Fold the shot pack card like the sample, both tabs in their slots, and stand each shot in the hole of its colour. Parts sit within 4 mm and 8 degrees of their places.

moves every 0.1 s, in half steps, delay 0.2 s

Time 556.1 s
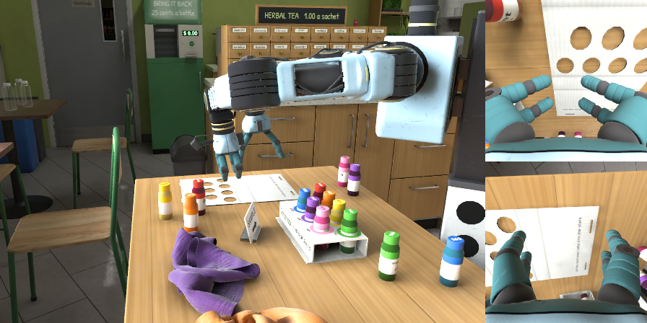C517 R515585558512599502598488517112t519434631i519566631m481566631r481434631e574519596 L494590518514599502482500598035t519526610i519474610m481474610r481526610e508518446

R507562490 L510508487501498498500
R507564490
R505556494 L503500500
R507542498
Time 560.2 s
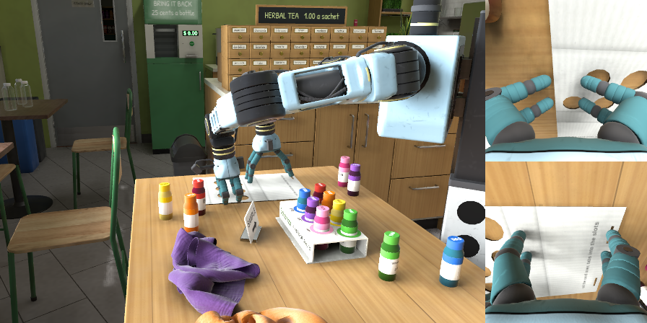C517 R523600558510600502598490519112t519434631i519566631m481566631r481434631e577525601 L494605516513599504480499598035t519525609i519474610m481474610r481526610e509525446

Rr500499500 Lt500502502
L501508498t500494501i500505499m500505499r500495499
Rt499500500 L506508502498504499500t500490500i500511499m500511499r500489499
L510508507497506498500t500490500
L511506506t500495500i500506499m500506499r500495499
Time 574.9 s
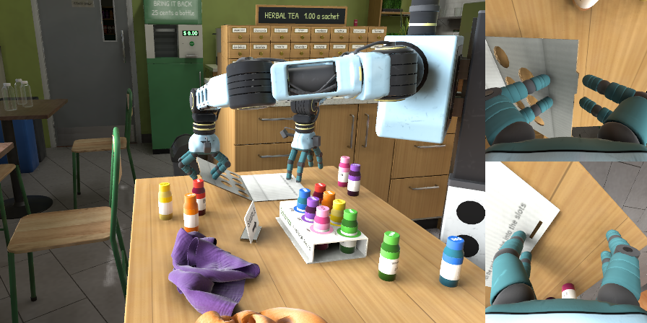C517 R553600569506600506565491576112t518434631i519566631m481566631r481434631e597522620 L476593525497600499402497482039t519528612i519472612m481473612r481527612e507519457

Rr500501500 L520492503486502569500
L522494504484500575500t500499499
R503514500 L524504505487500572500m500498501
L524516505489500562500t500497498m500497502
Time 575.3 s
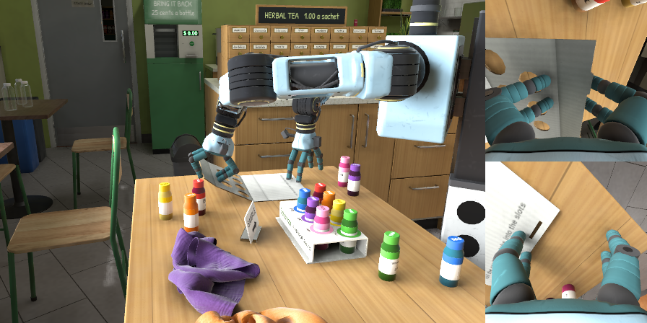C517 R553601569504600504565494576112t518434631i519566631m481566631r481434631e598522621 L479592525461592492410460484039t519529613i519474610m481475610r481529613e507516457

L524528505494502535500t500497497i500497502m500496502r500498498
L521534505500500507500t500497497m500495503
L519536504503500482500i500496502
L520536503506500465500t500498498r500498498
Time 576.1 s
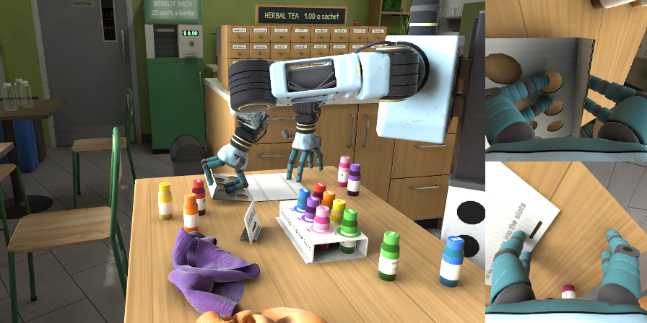C517 R553601569504600504565495576112t519434631i519566631m481566631r481434631e599522621 L485601526460592493410460484039t519527612i519472612m481472612r481528612e507521460

L529520504509500454500
L526518505508500459500
L519512504506500472500m500500499r500498498
L510506503m500501499
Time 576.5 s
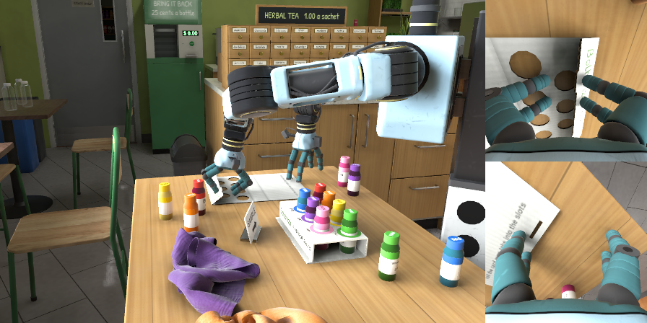C517 R553601569503600504565495576112t519434632i519566631m481566631r481434631e599522621 L489604527485599497403485482038t519527611i519473612m481471613r481528612e507523457

L498494499498502503500t500501501
L488478496497502515500m500501499r500499499
L484464495496500519500t500502502e496470502
Rt500501500r500501501 L484454495496500519500e497468498
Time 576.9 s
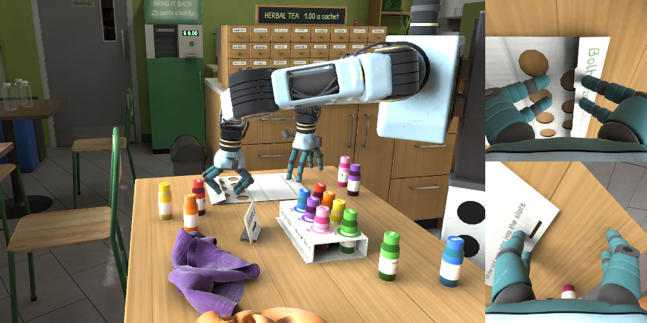C517 R553601569503600504565495576112t519434631i519566631m481566631r481434631e598522621 L491604527491600498402491482037t519526610i519473611m481472612r481526610e507524457

L487446498r500500501
L490442497499500502500
L494438498502500487500r500501501
L497436498505500476500
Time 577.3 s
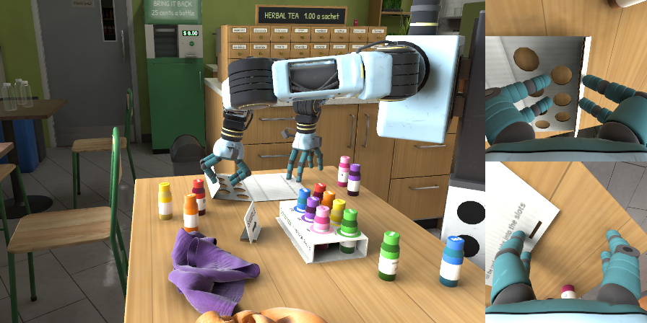C517 R553601569504600504565495576112t519433631i519566631m481566631r481433631e598522621 L488595527481598497403481483039t519528612i519473611m481473612r481526611e507519456

L498438499506500472500
L500446500505500474500
L500464500503500482500
hold
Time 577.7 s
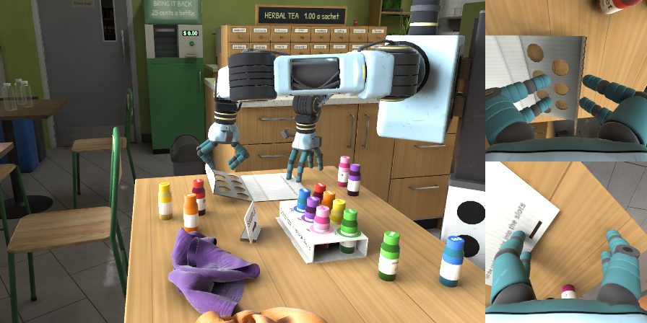C517 R553601569504600504565495576112t519434631i519566631m481566631r481434631e598522621 L487583527496600500402496482039t519528612i519473611m481473612r481527611e507515453

hold
Rt500502500
Rr500502501
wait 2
L498502499
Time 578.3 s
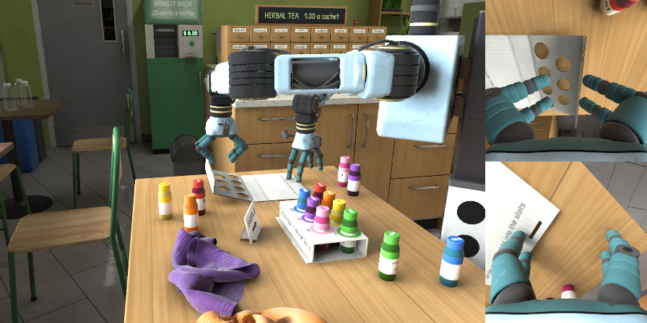C517 R553601569504600504565495576112t519434630i519566631m481566631r481434631e598522621 L487581527500600500402500482039t519528612i519473611m481473612r481527611e507514453

Rt500501501
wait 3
Lt500501502i500498503m500498503r500502503
Rt500502502 L498500499t500510510i500489511m500490511r500511511
Lt500523517i500476518m500476518r500525518
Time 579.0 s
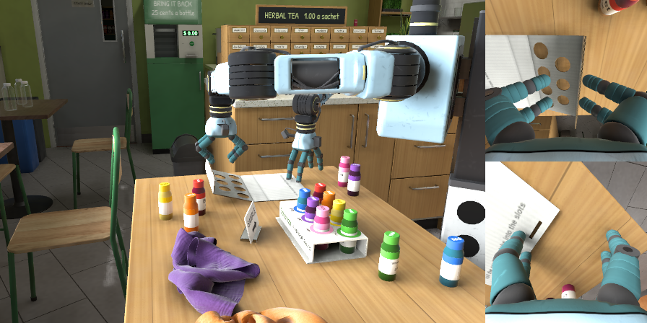C517 R553601569504600504565495576112t519434631i519566631m481566631r481434631e598522621 L487581527500600500402500482039t519528613i519473612m481472612r481527612e507515453

Lt500531516i500468516m500468516r500533516
Lt500525509i500473510m500472510r500528510
Rt500502500r500502500 Lt500513503r500516503
Lt500507500i500491500m500492500r500508500
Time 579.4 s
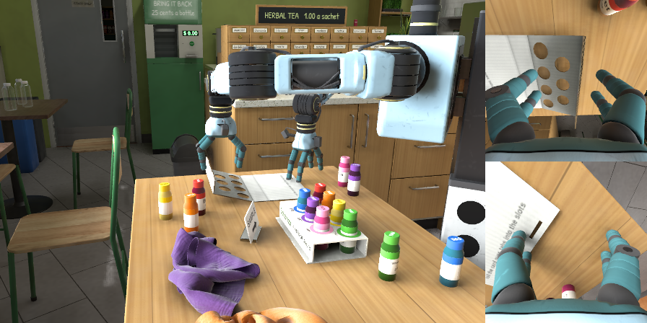C517 R553601569504600504565495576112t518434632i519566631m481566631r481434631e598522621 L487581527500600500402500482093t519555631i519447630m481447630r481554630e507515453

hold
hold
Rr500502501 L488514496505500474500t500488500i500512500m500511500r500487500
Rt501502501 L476530495509500447500t500488500m500512500r500487500
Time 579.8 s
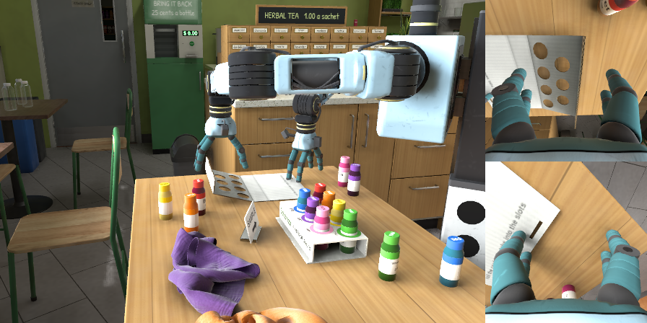C517 R553601569504600504565495576112t518434631i519566631m481566631r481434631e598522621 L487581527500600500402500482112t519566631i519434631m481434631r481566631e507515453

L468542496513498428500t500490500i500511500
L474548498516498425500t500494501i500511502m500512502r500488502
L493546502513498435500t500499500i500502500m500502500r500499500
L511540506511500451500t500493500i500511501m500511501r500488501
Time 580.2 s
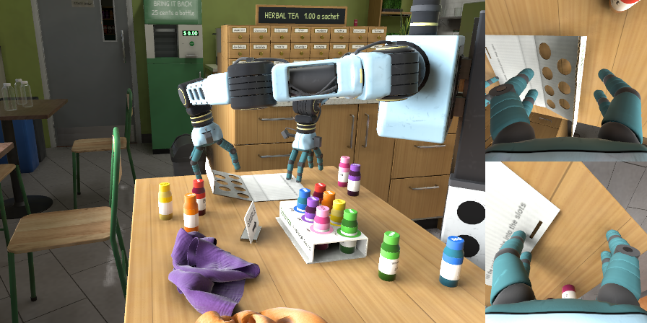C517 R553601569504600504565494576112t519434631i519566631m481566631r481434631e598522621 L484586526532595505407532483091t519554632i519446631m481446631r481554631e507520458

L527528510507500470500t500502499i500497499m500497499r500502499
L536516509t500495500i500509500m500509500r500491500
L538502509501498496500t500503499i500494499m500494499r500507499
Rt500502501 L538490509i500495499m500495499r500506499
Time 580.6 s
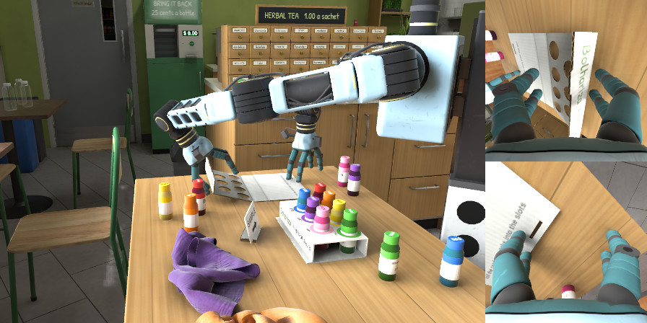C517 R553601569504600504565495576112t519434631i519566631m481566631r481434631e598522621 L488593528558581511421559486083t519551632i519452632m481452632r481547632e509529471

L536474509498498499500r500508499
L533458509497498500500t500502500r500505499
L531450508494496501500
Rr500502502 L533450509494496501500r500500501
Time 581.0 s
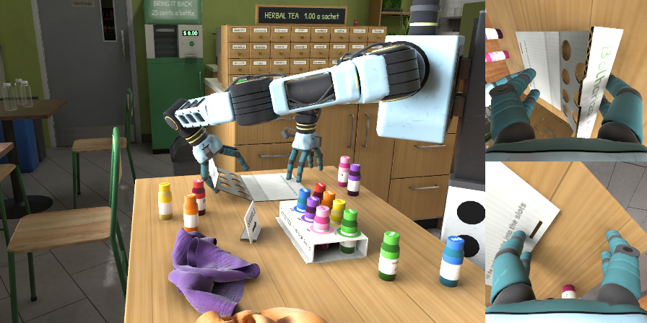C517 R553601569504600504565495576112t519434631i519566631m481566631r481434631e598522621 L493590529558581511421559484088t519553631i519448631m481448631r481553631e509529466

L538456513494490498500r500499501
L541462515494484498500
Rr500502501 L547470517494478498500r500499500
L551474515496476499500
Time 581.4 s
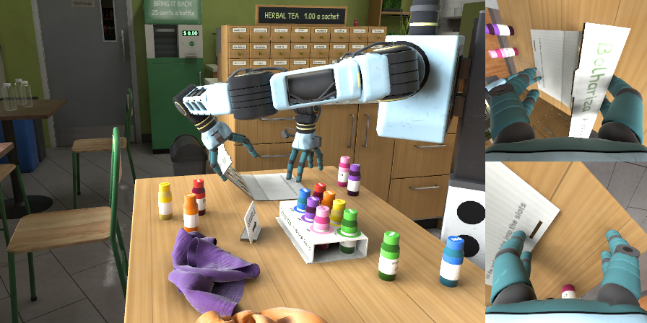C517 R553601569504600504565495576112t519434631i519566631m481566631r481434632e598522621 L500581532557581511422558477091t519554631i519447631m481447631r481554631e507524461

L554476515502476501500t500498501
L553474512507480500500
Rr500502500 L553470509512486501500
L551466505514494501500i500501500m500501500r500499500
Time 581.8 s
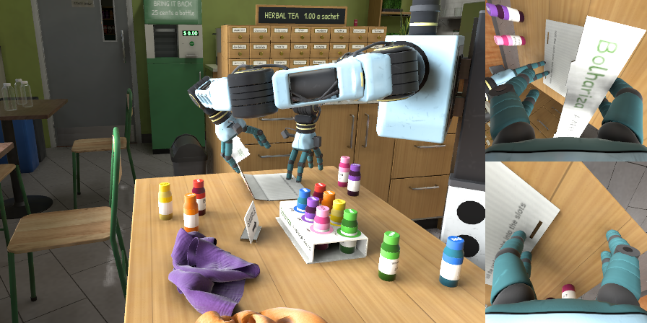C517 R553601569504600504565495576112t519434631i519566631m481566631r481434632e598522621 L510576535554582519425557466091t519555631i519447631m481447631r481553631e507523454

L553466502518498503500t500495501i500507501m500507501r500493501
L556470502522502504500t500492501i500513501m500512501r500486502
L560478500524506505500i500512501m500512501r500484502
L560486500522510504500t500497500i500506500m500506500r500490501
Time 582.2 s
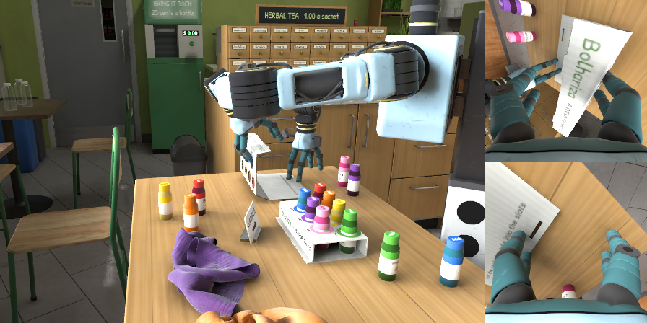C517 R553601569503600504565495576112t518434631i519566631m481566631r481434631e599522621 L518571536552581527425558469085t519552632i519450632m481450632r481554631e508522448

L562494501519512504500t500498499i500502499m500503499r500492499e506500475
L562500501518514503500t500498499i500500499m500500499r500495499e505500484
Rt501502500r500501501 L556504499515516503500i500499499m500499499r500496499
L546506499512514501500t500497500i500500499r500495500
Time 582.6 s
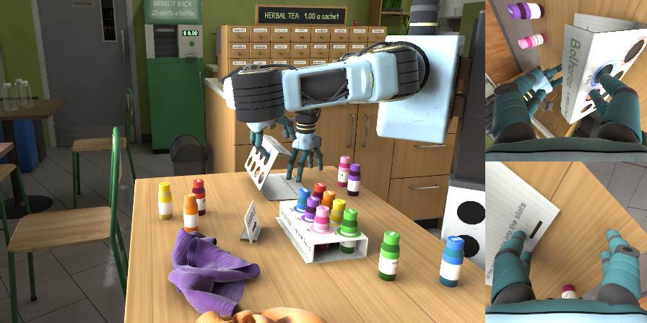C517 R553601569504600504565495576112t518434631i519566631m481566631r481434631e598522621 L530568536551578535421559483072t519547632i519459632m481459632r481547631e510522441

L528506499507510500500
Lr500496500
Rt500502501 Lt500499500i500499500
Rr500502501 Lr500497500
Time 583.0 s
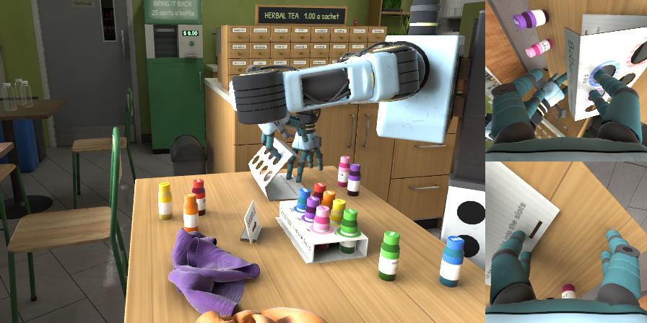C517 R553601569504600504565495576112t519434630i519566631m481566631r481434631e598522621 L536569536552577536420559492070t518545631i519459631m481458631r481546631e510522440

Lm500499500
R503512500508502496500t500502502 Li500498500r500498500
R507510498515502503500 Lt500502500i500496500m500496500r500500501
R512508497522504511500 Lt500506500i500491500m500491500r500505500
R520506493525518513500t500503501 Lt500509500i500489500m500489500r500508500
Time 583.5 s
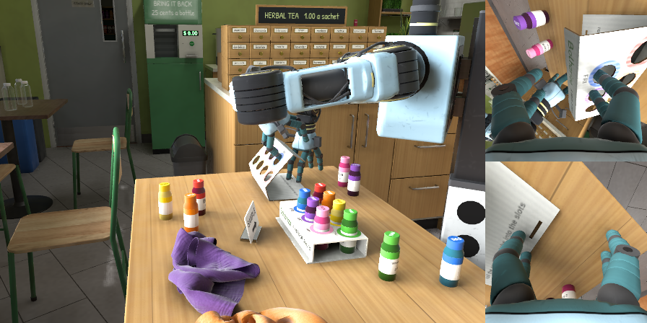C517 R553601569503600504565495576112t519434631i519566631m481566631r481434631e598522621 L536569536553577536420559492071t518545631i519458631m481457631r481546631e510523440

R527506487523536509500r500503501 Li500490500m500491500r500508500
R530506480518552503500t500500499r500505502 Li500494500r500507500
R529508477511560498500t500498499 L501502498500500500500r500507500
R527508473508564496500r500506502e473518480
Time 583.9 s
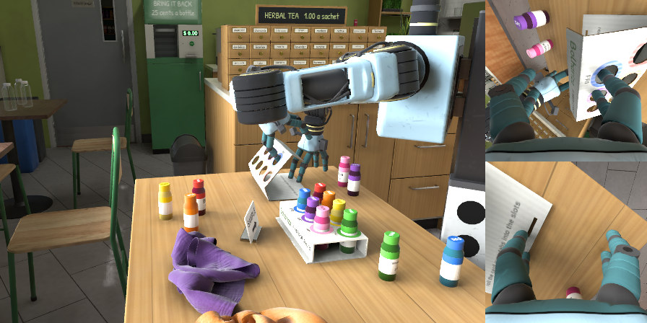C517 R556600567495599515576494565112t519437632i519566631m481566631r481431630e598522621 L536569536553577536420559492091t518554632i519447631m481447631r481552631e510522440

R526510472505566496500r500506502
R523510472504564495500 L502500501
R519510474505558494500r500507503
R512508484505540494500
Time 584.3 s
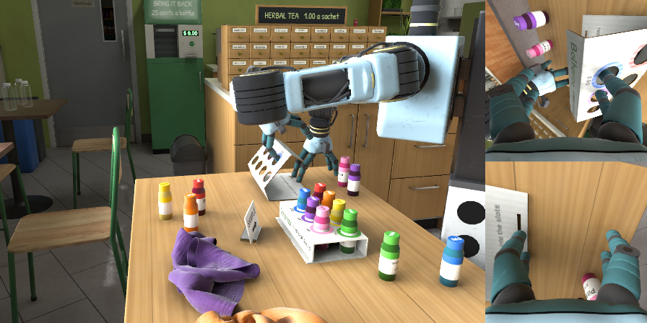C517 R561600562501599517595494531112t519434631i519566631m481566631r481432630e595525618 L536569536552577536419559492093t518554631i519445631m481446631r481557631e510523440

Rr500508503 Lr500500499
Rr500508503 Lr500499500
Lr500499500
Rr500509503 Lr500498500
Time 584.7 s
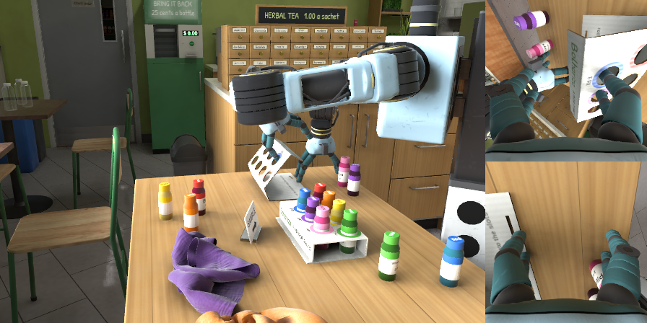C517 R562600559504599516599494510112t519434631i519566631m481566631r481432630e593527616 L536569536552577536419559492093t518554631i519445631m481446631r481557631e510523440

L502504501500500500500
Rr500509504 L503514500502502504500r500498500
L504524495507504508500r500498500
Rr500510504 L505532494509506512500r500498500
L505534494510506513500
L508534496508506516500
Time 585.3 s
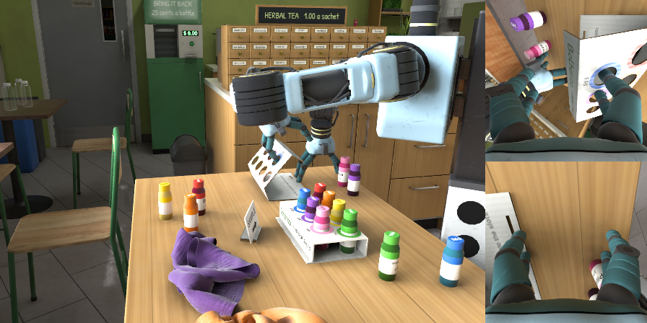C517 R562600559504599516599494510112t519434631i519566631m481566631r481432630e593527616 L536571535551578537418557494093t518554631i519445631m481446631r481555631e510523439

Rr500511504 L512534497504506518500r500501501
L518532499502508521500t500503499
Rr500512504 L520528500499508522500
L514518501t501504499
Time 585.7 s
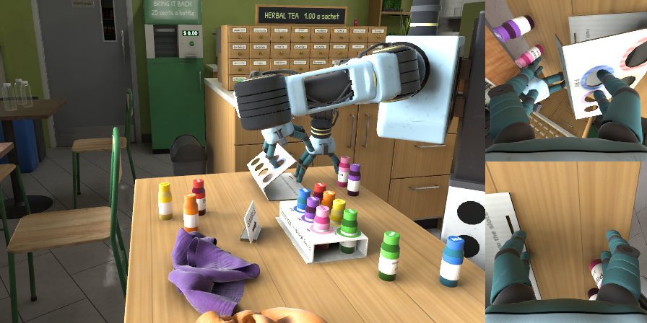C517 R562600559504599516599494510112t519434631i519566631m481566631r481432631e593527616 L537577534544580540412548500091t518552632i519445631m481446631r481554631e511524437

L507510500498502506500
Rr500512504 L502504501
Lt501503499
Rr500513504
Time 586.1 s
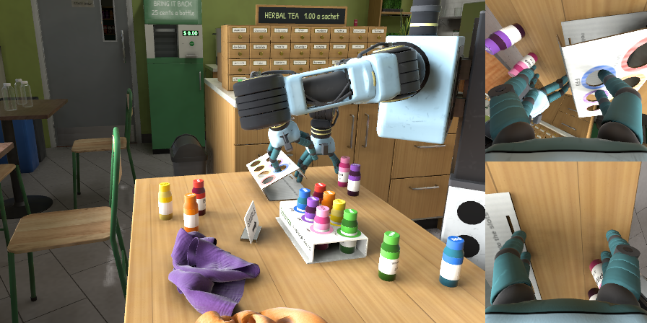C517 R562600559504599516599494510112t519434631i519566631m481566631r481433631e593527616 L539580534537584538408539503092t518554631i519445631m481446631r481556631e511524438

Lt501503499r500497501
L504504501499500502500
R505510504 L513510502497502508500r500496501
L522518504495504516500
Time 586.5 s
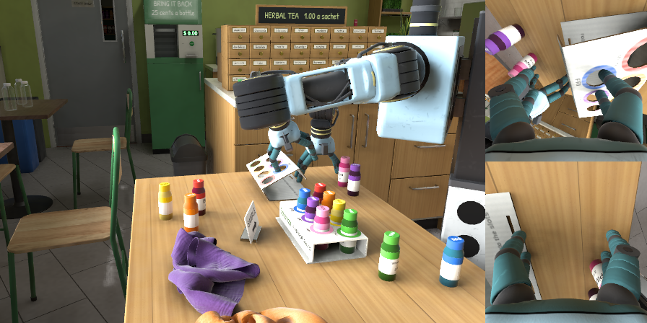C517 R562600559504599516599494510112t519434631i519566631m481566631r481433631e593527616 L539580534537585538408539503093t519554631i519445631m481446631r481557631e511524438

Rr500513505 L529524504495504521500r500495501
Rr500514505 L531528505493502522500t500503500r500494501
L531528505493502522500
L528526506495504521500r500493501
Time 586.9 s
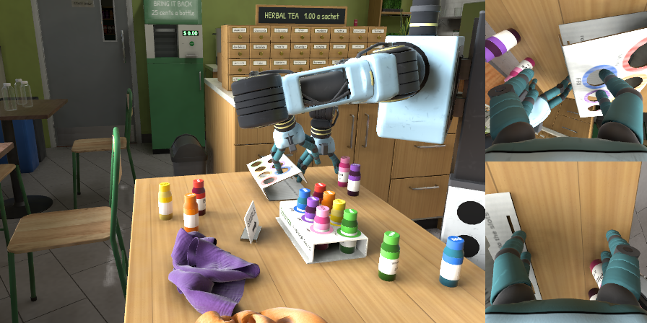C517 R562600559504599516599494510112t519434631i519566631m481566631r481433631e593528616 L543584535529589535404529504094t519555631i519445631m481446631r481557631e510525442

L519516504495502514500t500499500
Li500501500m500501500r500495501
L504502501499500502500t500498500i500499500m500499500r500498500
Rr500515504 Lr500499500
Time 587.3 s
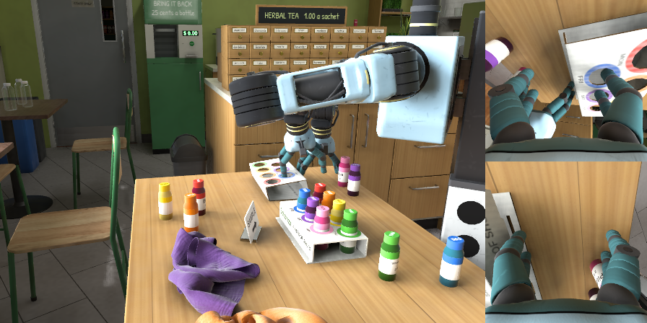C517 R562600559504599516599495510112t519434631i519566631m481566631r481433631e593528616 L546588535518593532402518505095t519557631i519445631m481446631r481555631e509525448

Lt500499500
L503502502
L509500504496498499500
Rr500515505 L515500506
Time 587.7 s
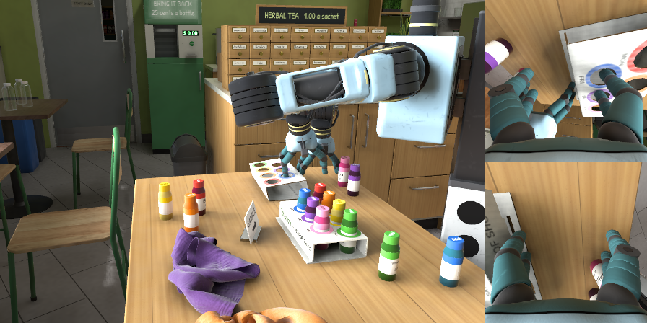C517 R562600559504599516599495510112t519434631i519566631m481566631r481433631e593528616 L547588535518593532402517505094t519555631i519445631m481445631r481555631e509525448

L521500508493496500500i500501500r500497501
L523500509493498500500
L523500509492496501500
L521500508493496500500r500496501
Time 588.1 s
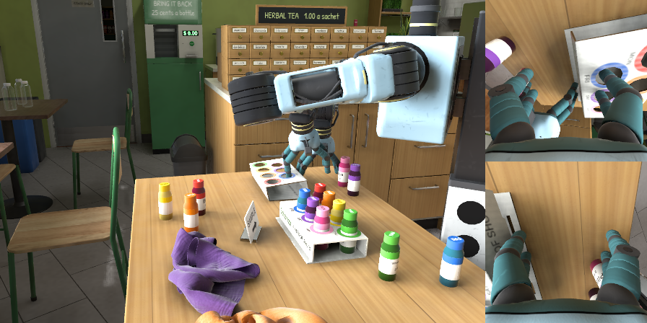C517 R562600559504599516599495510112t519434631i519566631m481566631r481433631e593528616 L550588536517594529401517502094t519555631i519445631m481445631r481556631e508526452

Rr500516505 L515500506494498501500
Lr500496501
Lt499497501
hold
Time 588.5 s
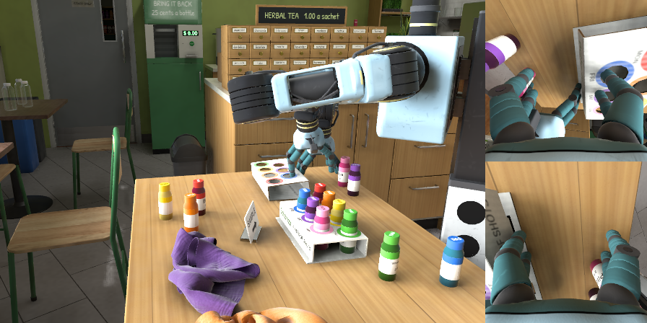C517 R562600559504599516599495510112t519434631i519566631m481566631r481434631e593527616 L552588537516595526401516500095t519557630i519445631m481445631r481556631e508526456

Lr500496501
L504500501t500496501r500496501
L509500502e499496504
L513502502t500496501r500496501e498496506
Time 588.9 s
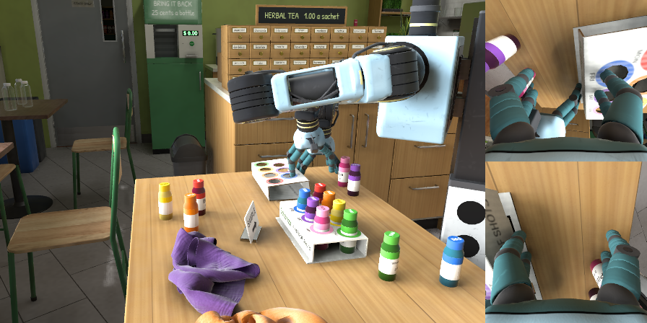C517 R562600559504599516599495510112t519434631i519566631m481566631r481434631e593527616 L552588537516595526401516500095t518556631i519445631m481445631r481555631e508526456

L513502502t500496501
L509502502r500496501
Lt500495501
Rr500516505
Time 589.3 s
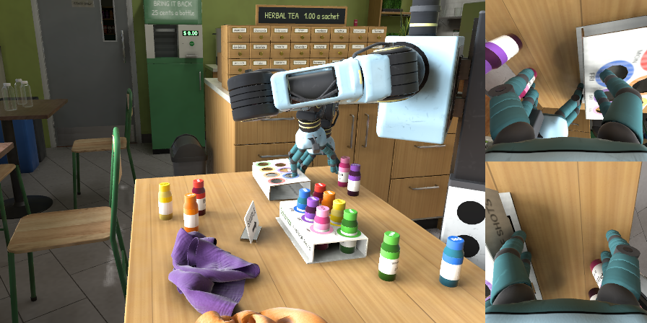C517 R562600559504599516599495510112t519434631i519566631m481566631r481434631e593528616 L553588537515595526401516500094t518556631i519445631m481445631r481555631e508525457

hold
hold
L502506501
L500510500
L500514500
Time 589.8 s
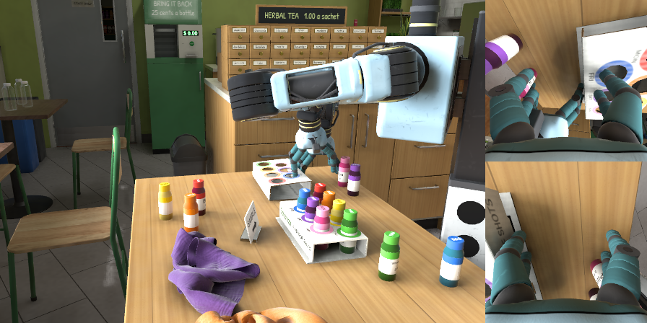C517 R562600559504599516599495510112t519434631i519566631m481566631r481434631e593528616 L553588537515595526401516500093t518555631i519445631m481445631r481554631e508525458

L500514500
L503512500t501497500r500499500
L503510500500500497500r500500501
Lt500498500r500501501
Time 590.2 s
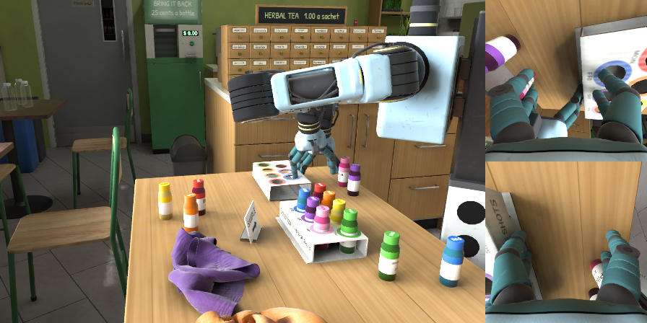C517 R562600559504599516599495510112t519434631i519566631m481566631r481434631e593528616 L553589537515595526401515501091t518553632i519445631m481445631r481552631e508526457

Lt500499500
Lr500502500
R504510505503500492500
R502510511503490492500 L500510500t500499500r500502500
